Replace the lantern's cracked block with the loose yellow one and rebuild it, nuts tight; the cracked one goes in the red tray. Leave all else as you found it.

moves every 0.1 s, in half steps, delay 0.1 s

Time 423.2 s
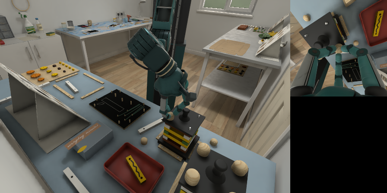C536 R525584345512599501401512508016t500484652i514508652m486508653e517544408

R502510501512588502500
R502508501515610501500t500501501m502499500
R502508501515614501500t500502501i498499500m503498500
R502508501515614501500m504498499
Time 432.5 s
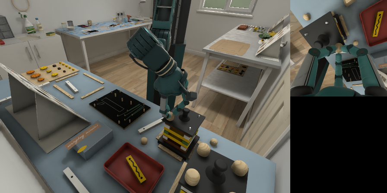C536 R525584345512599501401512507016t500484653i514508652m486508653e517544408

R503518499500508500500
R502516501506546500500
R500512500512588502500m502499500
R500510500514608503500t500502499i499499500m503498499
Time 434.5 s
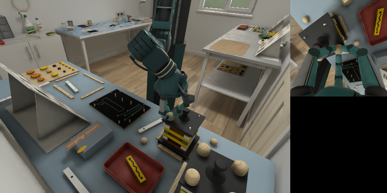C536 R525585345512599501403512521018t500483653i514508653m485509652e518545410

R502510501514614503500t500503499i497498499m506497500
R502510501515614501500m507496499
R501508498512606502500t500504499i495497498m508495497
R501500498506568502500
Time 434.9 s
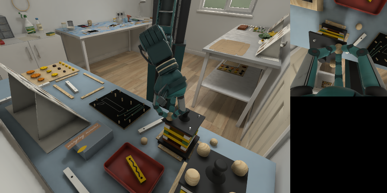C536 R525585345512599502448504585018t500483653i515509653m485509654e522551420

R499492497500520500500
R499492497494462500500t500501500i499499500m500500498
R498496499489414500500t500500499i499500499m499501496
R498500499487394500500m495503497
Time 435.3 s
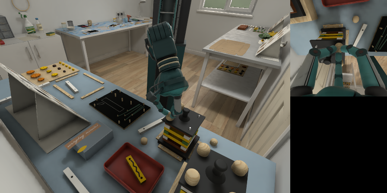C536 R525584345512599502462503592012t500486652i513508652m489507653e523551421

R499500497486390497500t500499500i501501499m497502499
R499498497486390497500i501501501m499501502
R499500497486398497500
R501510498492436497500i500500501
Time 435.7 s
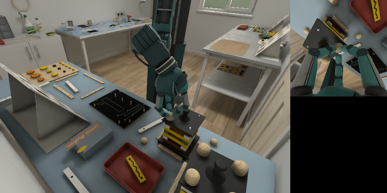C536 R525584345511599501407510535016t500484652i514508652m485509651e518546412

R503518499498484499500m501499501
R502514501506542500500
R502510501512588502500t500501500m503498501
R502510501514610503500t500502500i498499499m505497500
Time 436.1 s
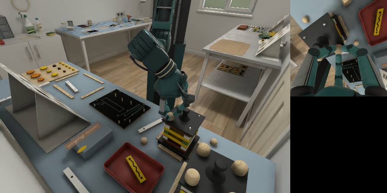C536 R525585345512599501403512520018t500483653i515509653m484509653e518545410

R502510501515614501500t500503500i497498498m507496500
R502510501515614501500t500504499i495497497m508495498
R503508499512606502500t500505499i494497497m509495496
R501500498506568502500
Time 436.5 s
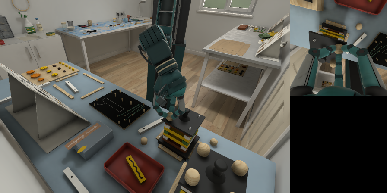C536 R525585345512599502448505585018t500483653i515509653m485509655e522551420

R499492497500518500500
R499494497496460501500t500501499i499500500m500500498
R498496499489416500500t500500498i500500501m498501498
R496500499485396499500t500497498i501500502m494503499
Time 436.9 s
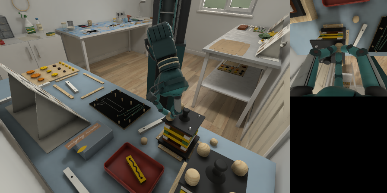C536 R525584345512599502461503592012t500486653i513508652m489506652e523551421

R499500497486390497500t500497499i501500501
R499498497486388497500t500499501m499501501
R499498497486396497500i500500499m501499501
R501498498492436499500t500501501m502499501
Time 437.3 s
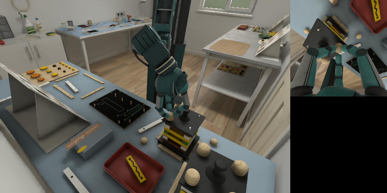C536 R525584345512599502407510535018t500483651i514508653m484509651e518546412

R501500498498478499500
R500500500
hold
hold
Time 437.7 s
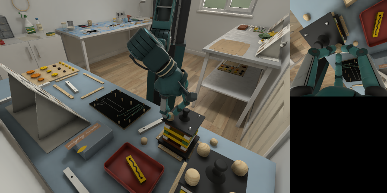C536 R525584345512599501401512507016t500484652i514508653m486508652e517544408

R500500500
R500506500
R502516501
R502518501502524501500
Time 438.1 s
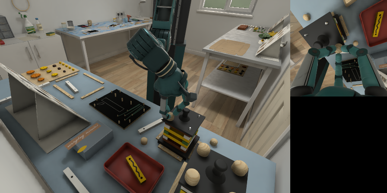C536 R525584345512599501401512507016t500484652i514508653m486508652e517544408

R502512501508570501500t500501500
R502510501512602502500i499499500m503498501
R502510501515610501500t500503500i498499500m504498501
R502508501515612501500t500504499i497498499m506497500
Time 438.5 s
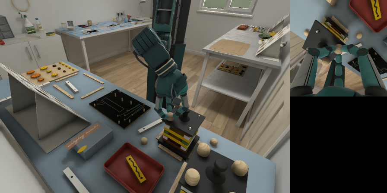C536 R525585345512599501419509557018t500483653i515509653m484509653e519548414

R502510501515612501500t500505499i495497499m507496498
R501504498510588502500t500505498i494496498m508495496
R501494498504544501500
R498492499497488501500
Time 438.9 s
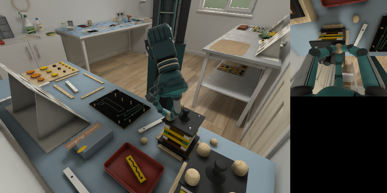C536 R525585345513599501474502596017t500484653i515509654m486508654e523552422

R498496499492434499500t500499500i499499499m500500498
R498500499487400500500t500496501i501501499m496502499
R499500497485388499500i502501498m493504499
R501500498486388497500t500499500i502501499m496502501
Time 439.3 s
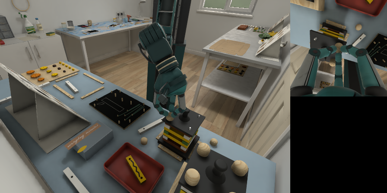C536 R525584345511599501429507570014t500484652i513507652m487508651e521550419

R501500498488390498500i501501500m500500501
R501504498490414498500i500500501
R503512499494458498500
R502516501503514499500
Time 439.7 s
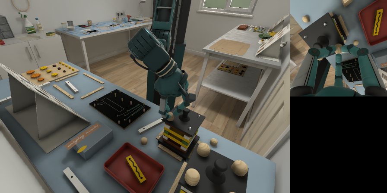C536 R525585345512599501401512508017t500484652i514508652m485509652e517544409

R500512500510568502500m503499501
R500510500514602503500t500501501i499500501m504498501
R502510501515612501500t500502501m505497501
R502510501513614500500t500503500i497498501m506496499
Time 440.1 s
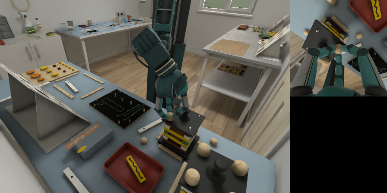C536 R525585345512599502413509548018t500483653i515509652m485509653e519547414

R502510501512614502500t500504499i496498500m507496498
R501504498510590502500t500505498i495497499m508495496
R501496498504544501500
R499492497497490501500
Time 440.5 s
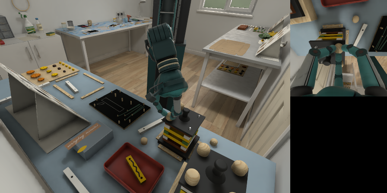C536 R525585345512599502473502596017t500484653i515509654m486508654e524552422

R498494499492434499500t500500498i498499496m500500497
R498500499488402498500m497502498
R499500497486392497500t500497500i501501496m493504498
R499500497486390497500t500499501i502501499m496502501
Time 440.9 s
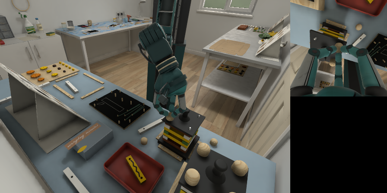C536 R525584346512599502429507570013t500485651i513507651m487507651e521550419

R499500497485388499500i501501501m499500502
R501504498490414498500i500500503
R503512499496458499500i500500502m502499501
R502516501503514499500
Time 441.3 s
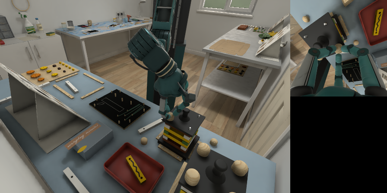C536 R525585345512599501401512508017t500484652i514508652m485509652e517544409

R500512500508570501500m503498500
R500510500512602502500i499499501m504498500
R502510501514612503500t500502500i497498501m506497500
R503510499515614501500t500503500i496498500m507496499
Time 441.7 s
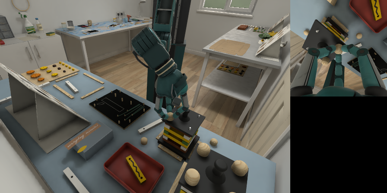C536 R525585345512599501418509556018t500483653i515509653m485509653e519548414

R503510499515614501500t500504500i494497499m507496498
R501504498510590502500t500505499i493496496m508495496
R501496498504546501500
R499492497497488501500t500501499i498499497m501500498
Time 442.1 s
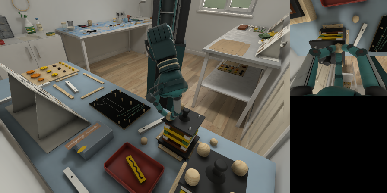C536 R525585345513599502470502595017t500484653i516509654m486508654e524551421

R498494499491434501500t500500498i498499497m499500498
R498498499487402500500t500498498m496502499
R498500499486392497500t500499500i501500500m497502500
R499500497486390497500m499501501
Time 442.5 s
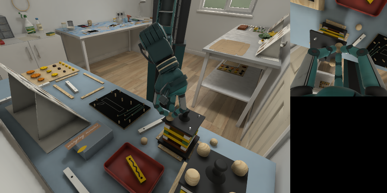C536 R525584345511599502429507570014t500484651i512507651m486508651e521550418

R499500497486390497500i501501502
R499498497488414498500
R501498498494458498500m501499500
hold
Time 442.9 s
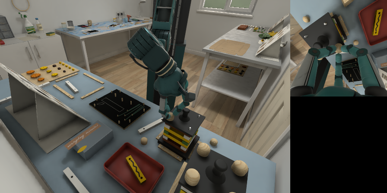C536 R525584345512599501401512508016t500484652i514508652m485508652e517544409

hold
hold
hold
R500510500
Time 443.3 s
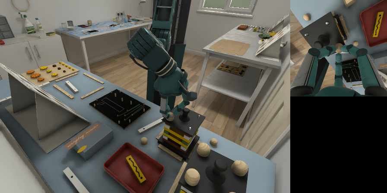C536 R525584345512599501401512507015t500484652i514508653m486508652e517544408

R502520501502508501500
R502516501506546502500m500500501
R502512501512588502500
R502510501515608501500t500502500m502499501
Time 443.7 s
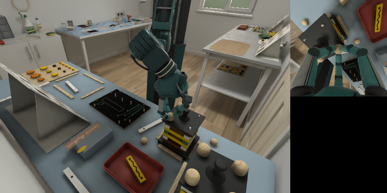C536 R525585345512599501405511529018t500483653i514508653m485509653e518545410

R502510501515612501500t500503500m504498500
R502510501512612502500t500504500i497498499m505497499
R502508501512606502500i496498499m507496498
R500500500508568501500t500504499i495497498m508495496
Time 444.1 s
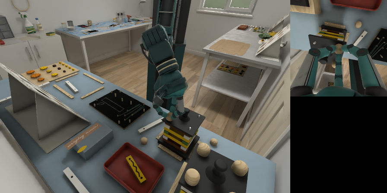C536 R525585345512599501457504590018t500484653i515509653m485509654e522551420

R498492499502518501500
R498494499496460501500t500500499i498499499m500500498
R498496499489414500500t500499498i499499499
R498500499486392497500t500497498m495503500
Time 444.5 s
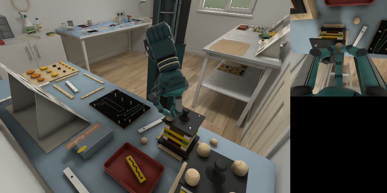C536 R525584345512599502454504589012t500485653i513507652m488507652e523551421

R499500497486388497500t500498499i501500500
R499500497486390497500t500500501m499500501
R501500498488398498500
R503508499492436497500m502499501
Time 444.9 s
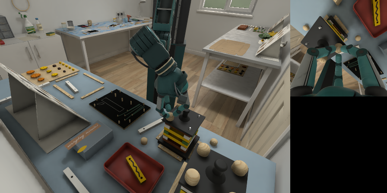C536 R525584345512599501404511526017t500483652i513508652m485509652e518546412

R503516499498484499500
R502514501506542502500m502499500
R502512501512588502500i500500501m503498499
R502510501515610501500t500502500m505497499
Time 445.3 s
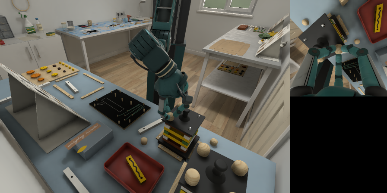C536 R525585345512599501405511529017t500483653i514508652m485509653e518545410

R502510501515614501500m506496498
R502510501512614502500t500503499i497499500m507496497
R501508498512606502500t500504499i495497499m508495497
R501498498506568500500t500505499i493496498m509495496
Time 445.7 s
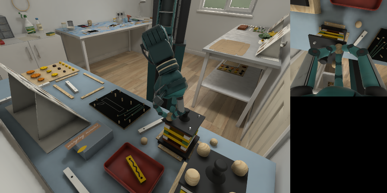C536 R525585345512599502456504590018t500483653i516509654m485508653e522551420

R498492499502520501500
R498492499496460501500t500500499i497498497m499500499
R498496499489414500500i497498496m497502500
R499500497485394499500t500497499i499499496m493504502
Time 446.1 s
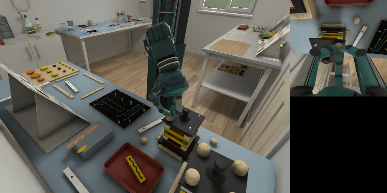C536 R525584346512599502453503588012t500485652i513507652m489506651e523551421

R499500497486390497500i500500497m497502501
R499498497486390497500t500500501i502501500m500500501
R499500497486398497500t500501501i502501503m502499500
R501510498492436497500
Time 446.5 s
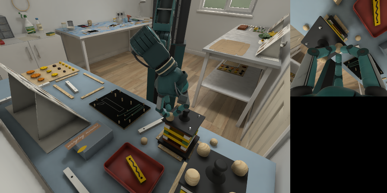C536 R525584345512599501404511526016t500483652i513507650m485509653e518546412

R503518499498484499500
R502514501506542500500
R502512501512588502500m502499499
R502510501514610503500t500501499m504498499
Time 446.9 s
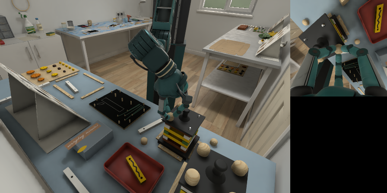C536 R525585345512599501405511529017t500483653i514508652m485509653e518545410

R502510501515614501500t500502499i498499501m505497499
R502510501515616501500t500503498m506496498
R503508499512606502500t500504499i496498500m507496498
R501498498506568502500
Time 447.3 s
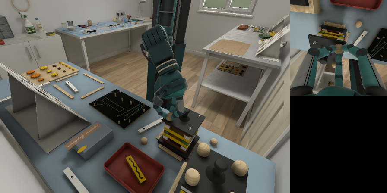C536 R525585345512599502448505585018t500483652i516509654m485508653e522551420

R499490497500520500500
R499492497496460501500t500501500i497498497m500500499
R498496499489414500500i495497495m498501499
R498500499486394497500i498499495m495503499
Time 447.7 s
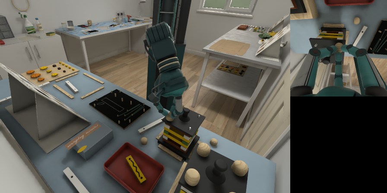C536 R525584345512599502454503589013t500485652i514508653m488507652e523551421

R499500497486390497500t500499500i498499495m496502500
R499500497485388499500t500499500i500500499m499501501
R499498497486396497500i502501502m501499501
R501498498492436497500i502501504
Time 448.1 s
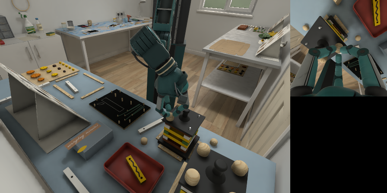C536 R525584345511599501404511525015t500484652i512507649m484509652e518547412

R500498500498478499500
Ri501500502
R500500500
hold
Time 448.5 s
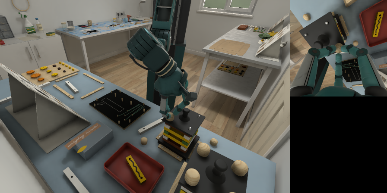C536 R525584345512599501401512507016t500484652i514508652m486508652e517544408

R501502498
R501510498
R502518501500508500500
R502514501506546500500
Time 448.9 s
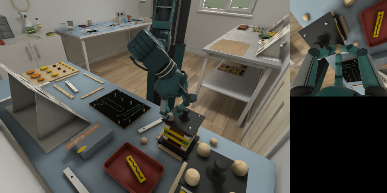C536 R525585345512599501401512507017t500484653i514508653m485508652e517544408

R502512501512588502500t500501500m502499500
R502510501514608503500t500502499i498499499m504498500
R502510501512612502500t500504499i497498499m505497500
R502510501513612500500t500505499i496498498m507496499
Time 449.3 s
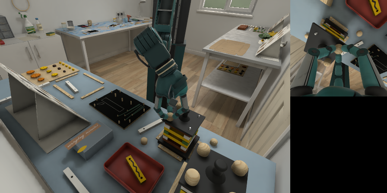C536 R525586345512599502418508557018t500483653i515509653m485509653e520548415

R502508501513604500500t500505499i495497498m508495498
R501500498508568501500t500506499i493496498m509495497
R499492497502518501500
R498492499496460501500
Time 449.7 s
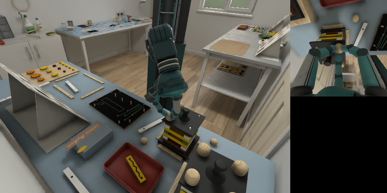C536 R525585345513599502474502597015t500485653i514508653m486508654e524552422

R498498499489414500500t500498499i500500499m499501497
R498502499485394499500t500493499i502501499m495503497
R499502497486388497500t500489500i503502499m491505498
R501500498486388497500t500497500m496503500
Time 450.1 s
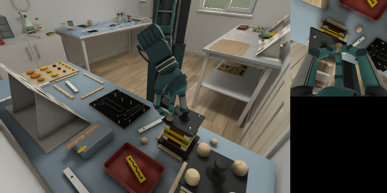C536 R525584345511599501423508563015t500483652i513508652m487508650e521550418

R501500498486396497500t500502501i500500501m500500502
R503508499492436497500m503498502
R502516501498484499500
R501514503506542500500
